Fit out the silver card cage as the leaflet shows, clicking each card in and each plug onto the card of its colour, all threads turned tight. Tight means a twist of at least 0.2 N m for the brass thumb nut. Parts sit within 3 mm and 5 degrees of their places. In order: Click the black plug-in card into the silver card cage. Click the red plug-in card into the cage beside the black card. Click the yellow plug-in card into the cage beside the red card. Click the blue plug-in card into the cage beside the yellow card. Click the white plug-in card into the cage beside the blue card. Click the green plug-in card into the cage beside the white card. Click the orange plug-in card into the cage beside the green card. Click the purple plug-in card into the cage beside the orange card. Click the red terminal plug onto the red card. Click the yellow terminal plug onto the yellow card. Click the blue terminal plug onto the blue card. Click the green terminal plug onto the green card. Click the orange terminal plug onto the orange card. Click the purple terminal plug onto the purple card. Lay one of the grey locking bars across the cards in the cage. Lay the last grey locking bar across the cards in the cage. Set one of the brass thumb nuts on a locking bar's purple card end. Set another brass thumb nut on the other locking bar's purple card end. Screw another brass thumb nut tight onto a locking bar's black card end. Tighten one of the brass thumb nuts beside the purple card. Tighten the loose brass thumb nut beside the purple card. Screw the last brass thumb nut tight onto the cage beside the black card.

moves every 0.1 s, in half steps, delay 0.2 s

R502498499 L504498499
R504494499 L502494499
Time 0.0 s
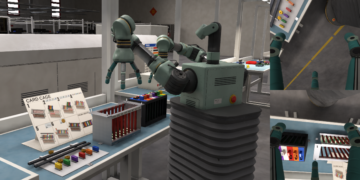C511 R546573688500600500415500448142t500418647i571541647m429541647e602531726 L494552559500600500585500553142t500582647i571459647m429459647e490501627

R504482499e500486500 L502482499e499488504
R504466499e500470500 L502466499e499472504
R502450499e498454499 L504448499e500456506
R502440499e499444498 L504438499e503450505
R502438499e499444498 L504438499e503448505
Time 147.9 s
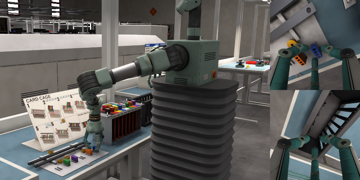C511 R540592760499600500417499556030t500477647i520512646m480511647e610516756 L456648610500600500556500583035t500525646i521488646m478487646e460553549

hold
Lt500497500i497502500m503502500
Lt500496500i496502500m504502500
Li496502500m504502500
Lt500496500i496502500m504502500
Lt500496500i496502500m504503500
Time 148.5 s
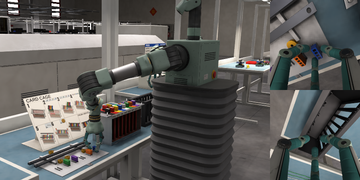C511 R540592760499600500417499556030t500477647i520512646m480511647e610516756 L456649610500600500556500583029t500523646i519489646m481489646e460553549

Lt500496500i496502500m504503500
Lt500496500i496503500m504503500
Lt500501500i496503500m504503500
Li501500500m505503500
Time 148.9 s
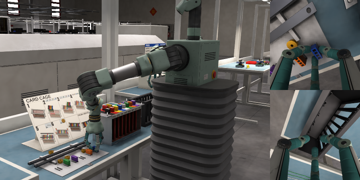C511 R540592760499600500417499556030t500477647i520512646m480511647e610516756 L456649610500600500556500583020t500519647i515491647m485491647e460553549

Lm505503500
Lt500495498i494504497m505503497
Lt500485494i482510490m514509490
Lt500477489i473516482m523515482
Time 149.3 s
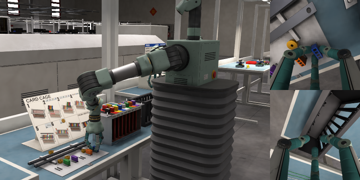C511 R540592760499600500417499556030t500477647i520512646m480511647e610516756 L456649610500600500556500583019t500521647i515491647m488493648e460553549

Lt500476487i476516482m523516481
Li479515483m522515482
hold
hold
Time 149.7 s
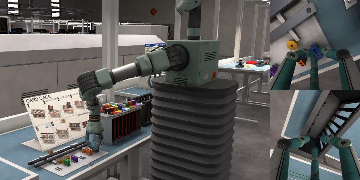C511 R540592760499600500417499556030t500477647i520512646m480511647e610516756 L456649610500600500556500583007t500518646i505494643m494494644e460553549

L501492498
L501484498
L501458498
L501432498
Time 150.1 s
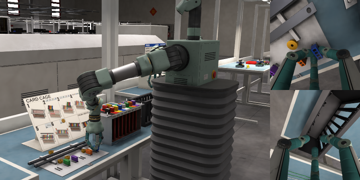C511 R540592760499600500417499556030t500477647i520512646m480511647e610516756 L456648610500600500556500583007t500518646i505493643m494493644e460552549

L500404500
L499388502
L497376503501500498500
L494372507
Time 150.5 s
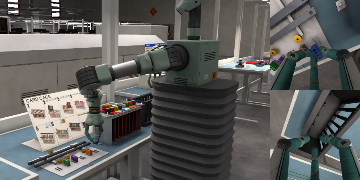C511 R540592760499600500417499556030t500477647i520512646m480511647e610516756 L455630610500600500556500583007t500518646i505493643m494493644e459544545

L497376512
L501384519501500498500
L505400533
L511418549
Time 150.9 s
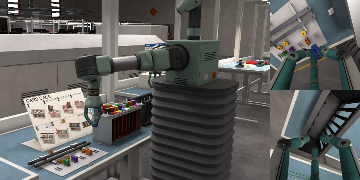C511 R540592760499600500417499557030t500477647i520512646m480511647e610516756 L455607613501600501557499582007t500518646i505493643m494493644e458533543

L518438568501500498500
L526456584
L532474600
L539486613502500499500
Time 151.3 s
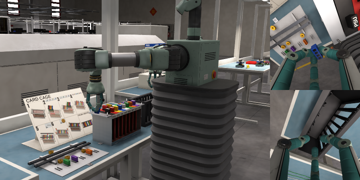C511 R540592760499600500417499556030t500477647i520512646m480511647e609516756 L458597626502600501557498582007t500518646i505493643m494493644e455527553

L541496620
L542500622
L542500622
L542500622
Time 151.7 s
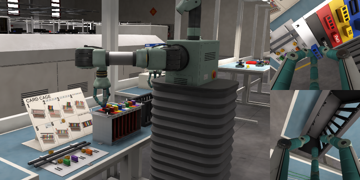C511 R540592760499600500417499556030t500477647i520512646m480511647e610516756 L465596648502600502556497582007t500518646i505493643m494494644e453528575

L542500622
L539500613504500499500
L526498576
hold
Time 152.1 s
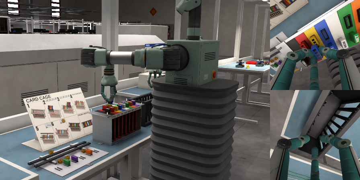C511 R540592761499600500417499557030t500477647i520512646m480511647e610516756 L472597669503600502557497582007t500518646i505493643m494494644e456529598

L503496503
hold
L502498494
hold
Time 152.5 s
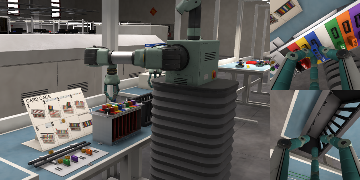C511 R540592760499600500417499556030t500477647i520512646m480511647e610516756 L473597673503600503556496582007t500518646i505493643m494494644e457529602

hold
L500514494499500502500
L500528492499502504500
L499534489
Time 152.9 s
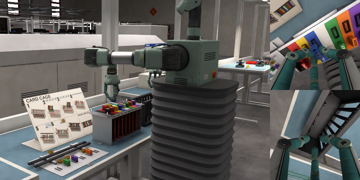C511 R540592761499600500417499556030t500477647i520512646m480511647e610516756 L473598673502600503557496582007t500518646i505493643m494494644e457530602

L500528494
L499522496499500502500
L501520498
L502522499
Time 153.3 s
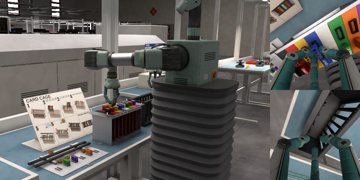C511 R540592760499600500417499556030t500477647i520512646m480511647e610516756 L473604672501600503557497582007t500518646i505494643m494494644e457533602

L501528496
L500536494t500478488
L500544494
L499540496
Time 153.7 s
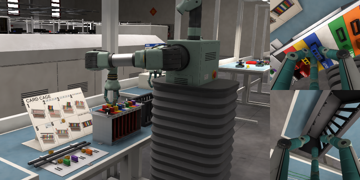C511 R541592760499600500417499556030t500477647i520512646m480511647e609516756 L473606672500600504557497582007t500516645i504493643m494493644e457535603

L500530494
L500514494
L500500494
L500498494
hold
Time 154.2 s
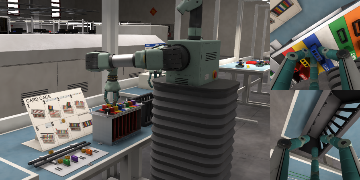C511 R541592760499600500417499556030t500477647i520512646m480511647e609516756 L473606673500600503557497582007t500516645i504492643m494493644e457535603

hold
hold
hold
Lt500484492i485512488m516512488
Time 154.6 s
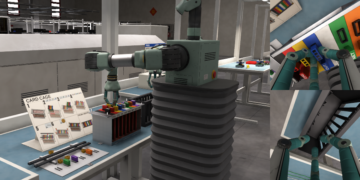C511 R540592761499600500418499557030t500477647i520512646m480511647e610516756 L473606672501600503557497582007t500517645i504493643m494493644e457535603

Lt500494498i494504497m506504497
Lt500501500i501500500m499500500
Lt500502500i502499500m498499500
Lt500503500i503499500m497499500
Lt500503500i503498500m497498500
Lt500507500i513494502m490496501
Lt500507501i516494503m489496502
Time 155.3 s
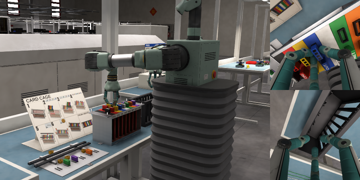C511 R540592760499600500417499556030t500477647i520512646m480511647e610516756 L473606672501600502557498582014t500521646i507492644m491491644e457535603

Lt500504500i515495502m487496502
Lt500499500i507499501m486495503
L504490493t500498500i501501500m485495503
L507460491m484495504
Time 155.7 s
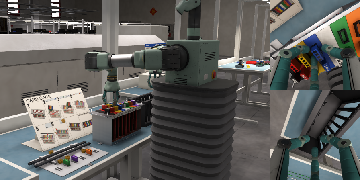C511 R540593761499600500417499556030t500477647i520512646m480511647e610516756 L473606673500600502557498582030t500527646i523486646m487490644e457535603

L504432485m483494504
L489434457m490496503
L475458426i500500501m502500500
L465482397m507502499
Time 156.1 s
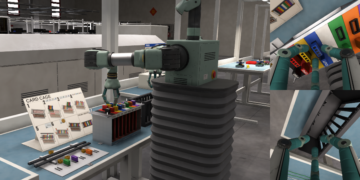C511 R541592760499600500417499556030t500477647i520512646m480511647e610516756 L473598670500600503557498582039t500525646i521488646m471485648e456529600

L460492385
L459498380
L459498380498500499500
L461498381
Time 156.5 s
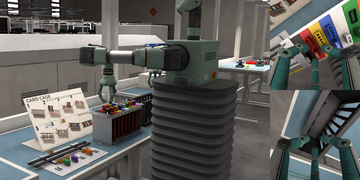C511 R540592760499600500417499556030t500477647i520512646m480511647e610516756 L465596650501600503557498582035t500525646i522487647m477487647e453526580

L461498381
L461500381m501500500
L460504383498498501500
L459512387
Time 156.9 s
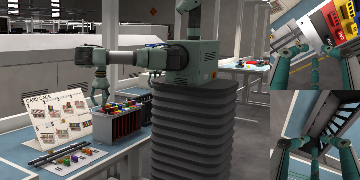C511 R540592760499600500418499557030t500477647i520512646m480511647e610516756 L459596631501600502557498582035t500525646i522487647m477487647e454525557

L458522390
L457532396
L457544401
L458554407
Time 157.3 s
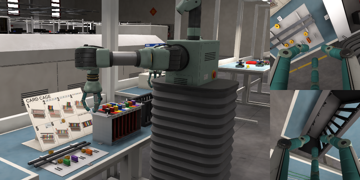C511 R540592760499600500417499556030t500477647i520512646m480511647e610516756 L450600608500600501556499583034t500525646i522487647m478487647e460527539

L457566411
L456572415498500501500
L455576417
L454578419
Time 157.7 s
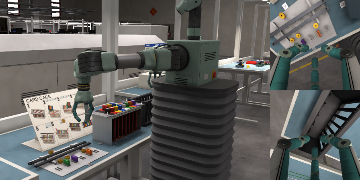C511 R540592760499600500417499556030t500477647i520512646m480511647e609516756 L441611592501600501556499583034t500525646i522487647m478487647e466531528

L454580419
L454580419
L456578421499500502500
L467576439
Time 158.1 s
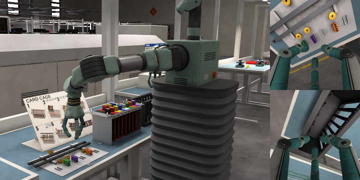C511 R540592760499600500417499556030t500477647i520512646m480511647e609516756 L433625579501600500556499583034t500525646i522487647m478487647e468536524

L480570461
L493546481
L498520493
hold
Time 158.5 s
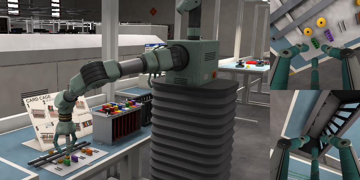C511 R540592760499600500417499556030t500477647i520512646m480511647e609516756 L427640568500600500556500583034t500525646i522487647m478487647e468541526

hold
hold
hold
hold
L502496501
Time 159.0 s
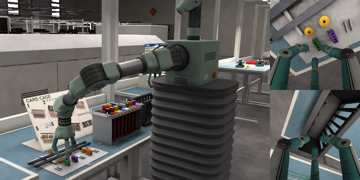C511 R540592760499600500417499557030t500477647i520512646m480511647e609516756 L427641568500600500556500583034t500525646i522487647m478487647e468541526

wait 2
L503504503
L504512507
L503522505
L501528502
L502528501
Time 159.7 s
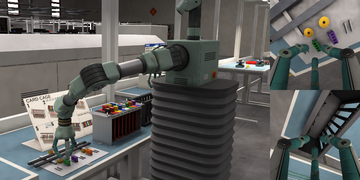C511 R540592760499600500417499556030t500477647i520512646m480511647e609516756 L427643569500600500556500583034t500525646i522487647m478487647e468543527

L502524501
L502516499500500500500
L502508499
hold
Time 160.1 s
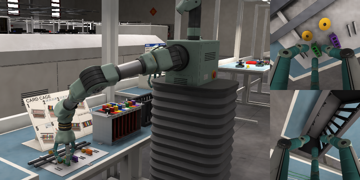C511 R540592760499600500417499556030t500477647i520512646m480511647e609516756 L427648569500600500556500583034t500525646i522487647m478487647e467545529

hold
L502498501
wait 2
Lt500496501i495503500m505503500
hold
Lt500495500i495503500m505503500
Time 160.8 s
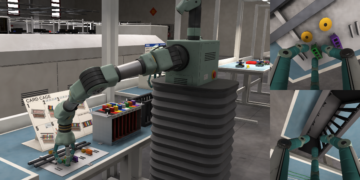C511 R540592760499600500417499556030t500477647i520512646m480511647e609516756 L427649569500600500556500583033t500524647i521488647m479488647e467546529

Lt500494500i495503500m505503500
Lt500494500i495503500m505503500
Lt500494500i495503500m505503500
Lt500500499i499501499m506504499
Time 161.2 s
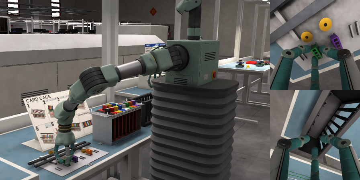C511 R540592760499600500417499556030t500477647i520512646m480511647e609516756 L427649569500600500556500583020t500518647i515491647m485491647e467546529

Lm506504499
Lm506505499
Lt500491497i492505497m506504497
Lt500481492i481511489m516510489
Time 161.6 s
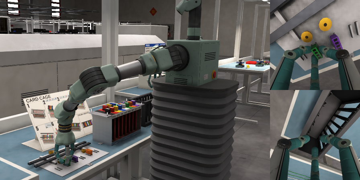C511 R540592760499600500417499556030t500477647i520512646m480511647e609516756 L427649569500600500556500583018t500520647i514491647m488492648e467546529

Lt500474487i473516481m524516480
Lt500474485i476517481m524518479
Lt500474485i482517484m520518482
L502494499t500475486
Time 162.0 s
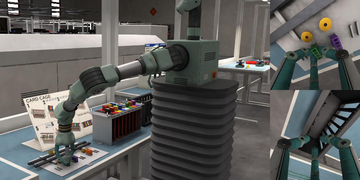C511 R540592760499600500417499556030t500477647i520512646m480511647e609516756 L427649569500600500556500583008t500517647i506493644m494493645e467546529

L502490499i483518485m519519482
L502474499
L502448501
L507426510i484519485m518520483
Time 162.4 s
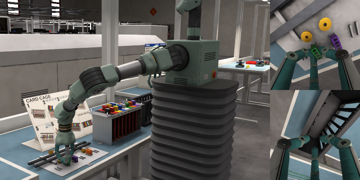C511 R540592760499600500417499556030t500477647i520512646m480511647e609516756 L427648569500600500556500583008t500517647i506493644m494493645e467545529

L517416528
L532414549
L542412566e493464504
L547412578501500498500i479516482m522516480
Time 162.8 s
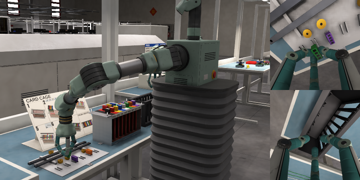C511 R540592760499600500417499556030t500477647i520512646m480511647e609516756 L429635572500600500556500583007t500517647i506493644m494493645e468539525

L548412580
L548414580
L550414581
L549418583502500499500
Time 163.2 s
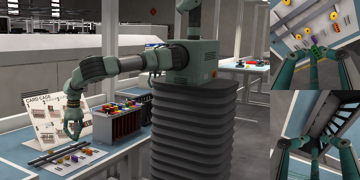C511 R540592760499600500417499556030t500477647i520512646m480511647e609516756 L438617588500600500556500583008t500517647i505493644m495493645e466533527

L549422584
L548432586
L549442593
L549454597e464482583
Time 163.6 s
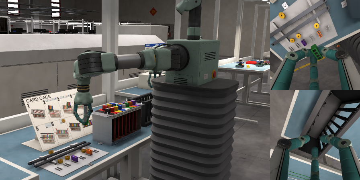C511 R540592760499600500417499556030t500477647i520512646m480511647e609516756 L447603603500600501556499583007t500516647i505493644m495493645e462528535

L550466602501500498500e467484595
L549476607
L550490610
L549494614502500499500
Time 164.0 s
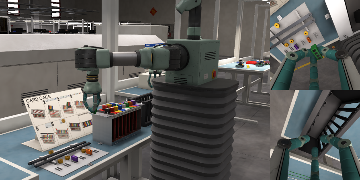C511 R540592760499600500417499556030t500477647i520512646m480511647e609516756 L456597622501600501556499583007t500516647i505493644m495493645e456526552

L549498614
L549500614
L549500614
L549498614
